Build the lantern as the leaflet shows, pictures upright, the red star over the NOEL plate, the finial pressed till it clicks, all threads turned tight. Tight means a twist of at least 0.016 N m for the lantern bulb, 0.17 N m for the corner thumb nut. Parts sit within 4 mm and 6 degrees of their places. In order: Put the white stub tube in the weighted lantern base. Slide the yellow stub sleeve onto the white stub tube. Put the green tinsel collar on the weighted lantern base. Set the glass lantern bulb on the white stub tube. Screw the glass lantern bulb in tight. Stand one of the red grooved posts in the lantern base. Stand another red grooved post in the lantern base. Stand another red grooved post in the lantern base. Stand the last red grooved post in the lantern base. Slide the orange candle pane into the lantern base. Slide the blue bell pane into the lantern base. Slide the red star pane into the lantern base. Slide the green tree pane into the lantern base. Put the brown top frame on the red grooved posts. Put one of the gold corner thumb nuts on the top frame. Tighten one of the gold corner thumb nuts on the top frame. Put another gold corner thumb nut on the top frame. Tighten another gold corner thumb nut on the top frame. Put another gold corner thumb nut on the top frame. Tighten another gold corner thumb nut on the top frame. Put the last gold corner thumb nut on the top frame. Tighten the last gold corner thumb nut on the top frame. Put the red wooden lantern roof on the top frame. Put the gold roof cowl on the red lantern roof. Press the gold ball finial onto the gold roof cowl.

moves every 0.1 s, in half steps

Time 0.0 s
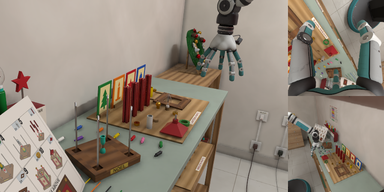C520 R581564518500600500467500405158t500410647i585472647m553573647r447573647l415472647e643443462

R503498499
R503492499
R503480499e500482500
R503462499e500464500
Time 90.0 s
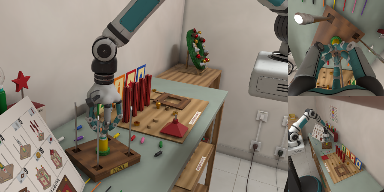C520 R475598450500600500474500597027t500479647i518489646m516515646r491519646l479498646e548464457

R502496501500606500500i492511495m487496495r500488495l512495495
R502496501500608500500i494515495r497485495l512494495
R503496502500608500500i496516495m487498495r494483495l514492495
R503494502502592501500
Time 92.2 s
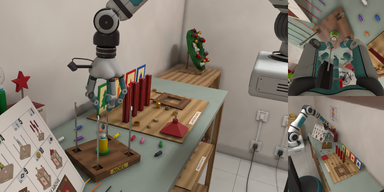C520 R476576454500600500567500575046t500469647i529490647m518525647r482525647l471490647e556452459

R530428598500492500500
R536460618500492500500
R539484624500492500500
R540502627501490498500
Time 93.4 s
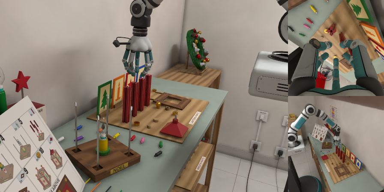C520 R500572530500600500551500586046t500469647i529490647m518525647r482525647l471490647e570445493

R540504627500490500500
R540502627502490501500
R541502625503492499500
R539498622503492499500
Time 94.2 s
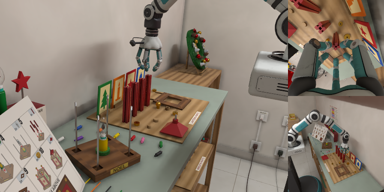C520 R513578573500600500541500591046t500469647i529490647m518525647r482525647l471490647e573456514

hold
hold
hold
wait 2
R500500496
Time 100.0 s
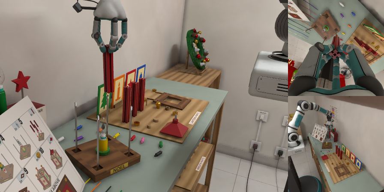C520 R476538471500600500573500568018t500480647i516495646m508513646r492513645l484496646e571438467

hold
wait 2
R504498505t500526483i470502479m499478488r501480489l530504479
hold
hold
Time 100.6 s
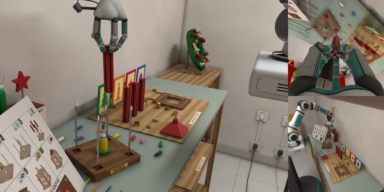C520 R476538472500600500573501568018t500480647i516495646m508512646r492513645l484496646e571438468

Rm500479489r500480490l530503479
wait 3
Rt500527483m501479490r499481491
hold
hold
R499504497
R496510495i469501479m501480490l530502479
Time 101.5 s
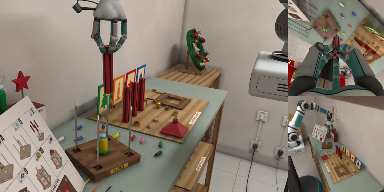C520 R475539471500600500573501568018t500480647i516495646m508512646r492513645l484495646e571439467

R496510495
R501506498
R504504500
R503506502
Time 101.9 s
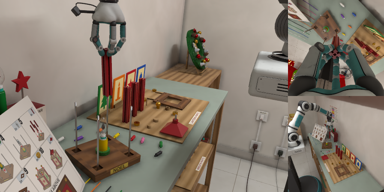C520 R475541470500600500573500568018t500479647i516495646m508512646r492513645l484495646e570439467

R503504502t500528482r499482492l530501479
hold
hold
R502498501
Rm501481491l531500479
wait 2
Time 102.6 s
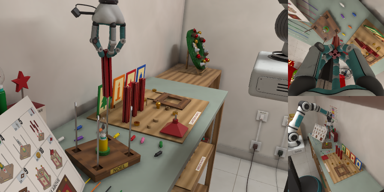C520 R475542471500600500573500568018t500479647i516495646m508512646r491513645l484495646e569440467

R511500497501500505500
R518504494502500508500
R515510495
R507516497
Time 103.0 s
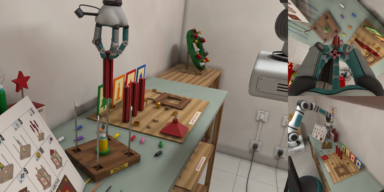C520 R476543470496600501573502568018t500479647i516495646m508512646r491513646l484495646e572438467

R502512501
hold
hold
hold
hold
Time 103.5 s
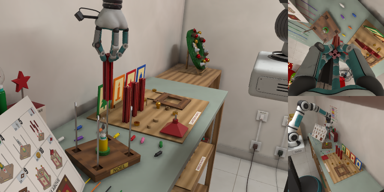C520 R476545470496600501573502568018t500479647i516495646m508512646r491513646l484495646e571438467

R503504511495500501500
R503514518490500501500
R504530516491502499500
R504546509496500500500
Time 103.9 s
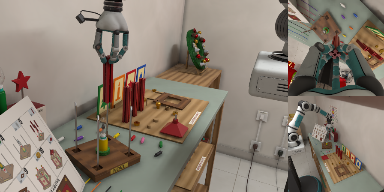C520 R476547472496600497573505568018t500479647i516495646m508512646r491513646l484495646e570439469

R502562504
R503574502t500528481r498483492l531499479
R503580502
R503580502
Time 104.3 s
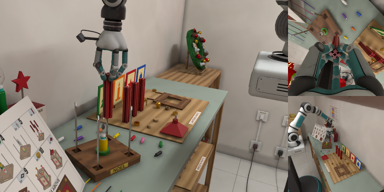C520 R476564472496600496573505568018t500479647i516495646m508512646r491513645l484495646e564445469

R503578502
R503574499
R503562499
R502546501
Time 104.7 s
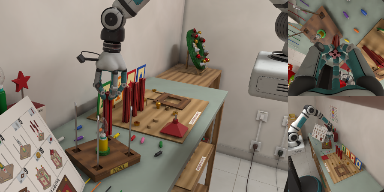C520 R476579472496600496573505568018t500479647i516495646m508512646r491513645l484495646e557451470

R503530502
R503522502
R503512502
hold
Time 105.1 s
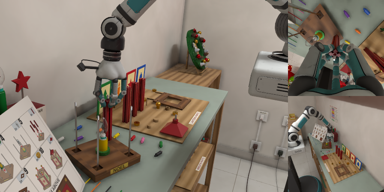C520 R476586472496600496573506568018t500479647i516495646m508512646r491513645l484495646e554454470

hold
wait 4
Rt500515492i484502491m498492496r501493497l516501491
Rt500501500i499500500m500499500r500499500l501500500
Rt500499500i501500500m501500500r499500500l499500500
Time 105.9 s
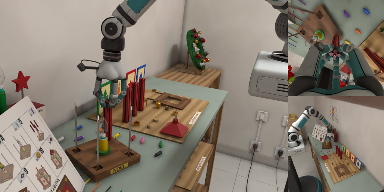C520 R476586472496600496573506568020t500478648i518495647m508514646r491514646l482495647e554454470

Rm501500500r499500500
Rt500500499i500499499m502500499r499500499l500500499
Rt500500499i500499499m502501499r499501499l500499499
Rt500496499i504498499m504504500r496504500l496498499
R503494499t500493499i509496500m508509501r492509501l491496500
R503472499t500489499i513495500m509511501r491511501l488495500
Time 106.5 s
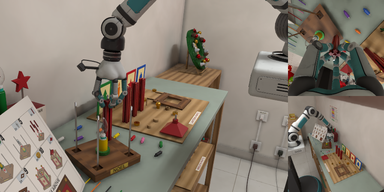C520 R476586472496600496573506568030t500473647i522493646m512517646r488517646l478493646e554454470

R504446505t500494500i509497501l491497501
R508424521500498500500t500498500
R518420544500494500500
R528448578501490498500
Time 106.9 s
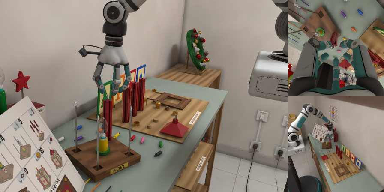C520 R478572477496600496572506569048t500467647i530490647m518526646r481526646l470490647e561447471

R538486607503486499500
R541508621503484499500
R541508621503484499500
R544506620504484498500
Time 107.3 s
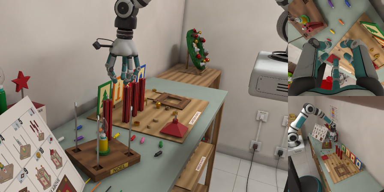C520 R486571501497600497564505577048t500468647i530490647m519526646r481526646l470490647e565445481

R544504620504484498500
R543504622503482499500
R543504622503482499500
R543504622504484498500
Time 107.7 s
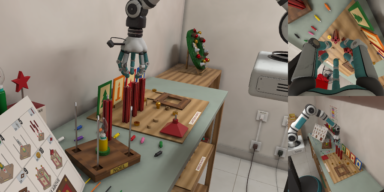C520 R495573527498600498553503585049t500468647i530490647m519526646r481526646l470490647e568446492

R542504619504484498500
R540500615503484499500
R537500604503486499500
R526516572501490498500
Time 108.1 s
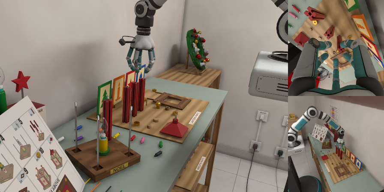C520 R504573551499600499543501590049t500468647i530490647m519526646r481526646l470490647e571450503

R513530536
R505524510
R502508501503500499500
hold
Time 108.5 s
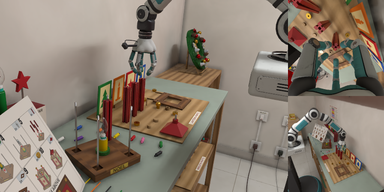C520 R505578556500600500541500591049t500468647i531490647m519526646r481526646l470490647e569453506

hold
R503498499
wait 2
R502498497
hold
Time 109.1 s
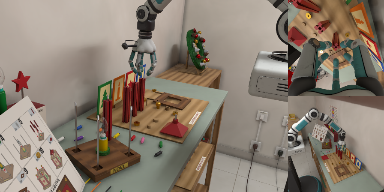C520 R506578555500600500541500591049t500468647i531490647m519526646r481526646l470490647e569453506

hold
hold
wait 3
R503522499t500501499i498501499m500499499l502500499
R503544502t500505499i493502498m497495498r503496499l507502498
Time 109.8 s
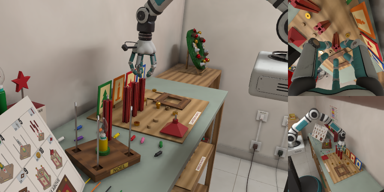C520 R506581555500600500541500591048t500468646i530491647m518525646r481526646l470490646e569453507

R502550501t500501500i499500500m500499500r500500501l501500500
R502540501t500501500i498501499m499499500r501498499l502501499
R503524499t500498501i503499501m501502501r499501501l497499501
hold
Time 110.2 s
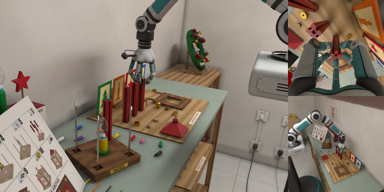C520 R506589556500600500541500591045t500469646i528491646m518524646r482525646l472491646e566458509

hold
hold
Rt500504500i497501500m499498500r502497500l503501500
Rt500507500i493502500m497495500r504494500l506502500
Rt500510500i490503500m495492500r506492500l510503500
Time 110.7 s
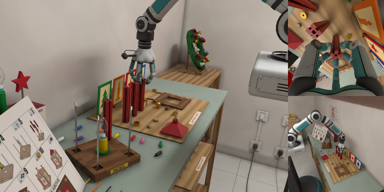C520 R506589556500600500541500591039t500474647i526492647m517522646r484522647l474492647e566458509

Rt500511500i489504500m493491501r507491500l511504500
Rt500511500i489503500m493491501r507491500l511504500
Rt500506500i494502500m497496500r504495500l505502500
Rt500503498i497501498m498497498r502496498l502500499
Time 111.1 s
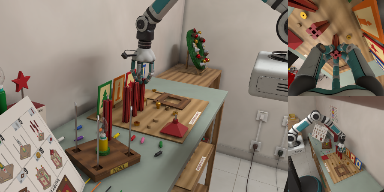C520 R506588556500600500541500591025t500481649i519494649m512517649r489517649l482494648e566458509

R503496499t500510493i487504491m492488491r508487491l512503492
R503476499t500516490i478507486m487481486r513480485l521506486
R503450499t500521487i473508482m485477482r516476481l526508482
R503420499t500522487i472509481m486476482r515475481l527508481
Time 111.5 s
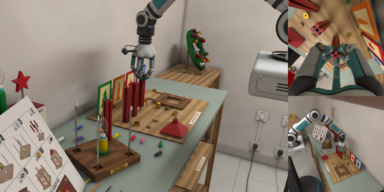C520 R506582555500600500541500591019t500482647i517495646m508515645r492515646l483495646e568455508

R502400497i472508480m488476483r512475482l528508481
R501384491m489476483
R501380479500502500500m490476484
R499380467500504500500
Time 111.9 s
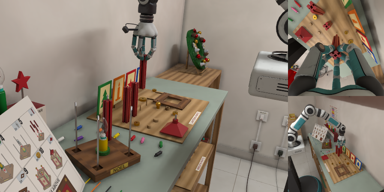C520 R506557553500600500542500591019t500482647i517495646m508515645r493515646l483495646e575444501

R499382455498504499500m491476484r510475483
R499392441498506499500
R496410425498508499500
R494456405498510499500t500523486i472508480m492476484r509474482
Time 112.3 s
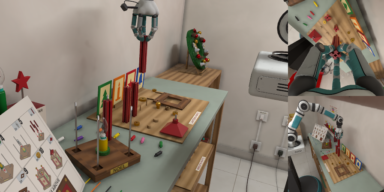C520 R504537539500600500547500588019t500481647i517495646m508515645r492515646l483495646e584435490

R495500389500512500500
R494516379500514500500m492475484r508474483l528508480
R494506375498514499500
R496494376498514499500
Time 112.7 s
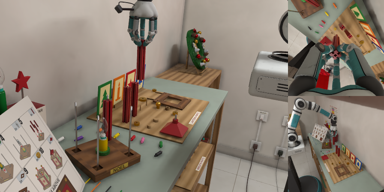C520 R502539512501600500555499583019t500481647i517495646m508514645r492514646l483495646e587431480

R495488378499512502500i471508480m493475485r507474483
R495484378499512502500
R495482378498514499500
R495482378498514499500m495475485r506474484
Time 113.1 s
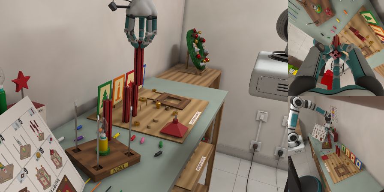C520 R500536486500600501563499577019t500481647i517495646m508514645r492514646l483495646e590428471

R494484379497514501500
R496482379497512501500
R495482380498512499500
R496488387498512499500
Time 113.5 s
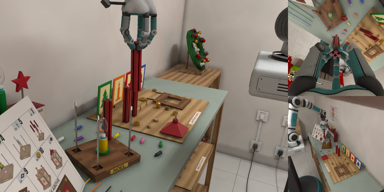C520 R498532460501600501570499571019t500481647i517494646m508514645r492514646l483495646e591428464

R496500402499512502500t500524485i471509479m496475486r505474484l529508479
R499522441
R501536479
R502528501m497475486r504474485
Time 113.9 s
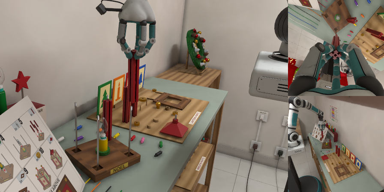C520 R497538449500600501573499568019t500481647i517494646m509514646r492514646l483495646e588429461

R502508504498500499500
R503498502
R504498500m498475486r503474485
hold
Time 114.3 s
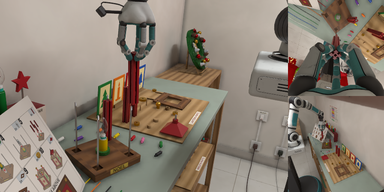C520 R497538449501600500573499568019t500481647i517494646m509514646r492514646l483494646e587429461

hold
Ri470509478r502474485
hold
Rm499475486r501474485
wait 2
Rt500524484m500475487r501474486
hold
R503498502
hold
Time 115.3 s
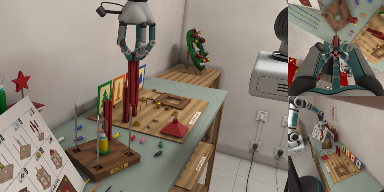C520 R497538449501600500573499568019t500481647i517494646m509514646r491514646l483494646e587429461

hold
R503496502
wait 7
Rt500525484m500476488r501475487
hold
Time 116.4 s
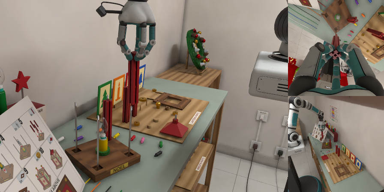C520 R497538449501600500573499568019t500481647i517494646m509514646r491514646l483494646e587429461

hold
R497506501
R494512499i470508478l530507479
R497510498
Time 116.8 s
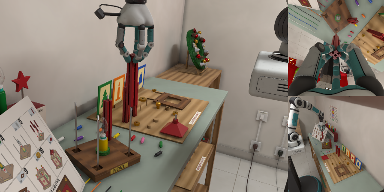C520 R496540449501600500573499568019t500481647i517494646m509514646r491514646l483494646e586430460

R500504500
R503504502
R503508502
hold
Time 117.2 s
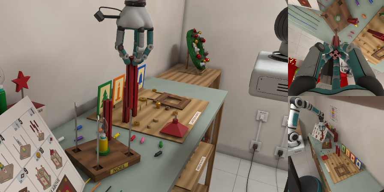C520 R496542449501600500573499568019t500481647i517494646m509514646r491514646l483494646e585431460

hold
hold
hold
R504498500
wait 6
R497502505497500498500
